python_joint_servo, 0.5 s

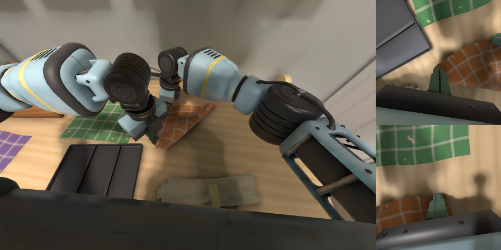R joints 112 -10 -83 49 87 -77 -37, 575 140 16, -3 29 -96, 100 7 0, 0. L joints 117 38 -84 124 90 -94 140, 404 131 67, -2 0 -100, 81 -58 -1, 2. Torso joints 340. Base. Head 5 55. Camera 208 6 429, 57 5 -82, 9 -100 0
right.servo_j([1.956, -0.171, -1.452, 0.857, 1.526, -1.341, -0.646])
right.gripper.move(0.000)
left.servo_j([2.048, 0.669, -1.474, 2.167, 1.566, -1.642, 2.446])
left.gripper.move(0.002)
torso.move(0.340)
base.move(0.000, 0.000, 0.000)
head.move(0.087, 0.961)

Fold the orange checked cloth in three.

right.servo_j([1.949, -0.176, -1.451, 0.842, 1.528, -1.340, -0.658])
right.gripper.move(0.007)
left.servo_j([2.048, 0.670, -1.474, 2.165, 1.566, -1.642, 2.445])
left.gripper.move(0.000)
